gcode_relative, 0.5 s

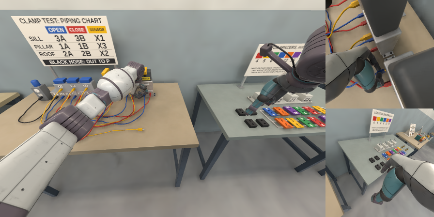R 540 -392 258, 14 17 -98, 50 -86 -7, 60, tips 22 3 153, 21 113 154, 9 54 92. L 984 85 32, 22 -55 -80, 2 -82 57, 0, tips 24 -42 133, 27 -69 137, 9 -56 80. Base. Head -4 40. Camera 226 -6 533, 76 -5 -64, -7 -100 0

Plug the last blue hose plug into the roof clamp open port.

T1 G91 G1 X0.0 Y0.0 Z0.0 A0.0 B0.0 C0.0 S60.7
T2 G91 G1 X7.9 Y-0.4 Z-0.3
T2 M100 (thumb) 1.9 -13.6 -7.4
T2 M100 (index) 3.4 12.6 -9.2
T2 M100 (middle) 0.0 0.0 -1.0
